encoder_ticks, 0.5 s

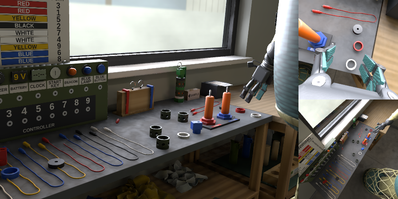R joints 153 56 -40 121 -13 15 -41, 443 -661 95, 40 -9 -91, -20 -98 0, 79. Torso joints 844. Base. Camera 5 784 423, 54 -80 -24, -82 -57 5
3791,2688,1590,3428,1897,2224,1583,79,844,0,0,2048

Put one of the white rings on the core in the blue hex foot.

3840,2765,1525,3408,1760,2285,1637,79,844,0,0,2048
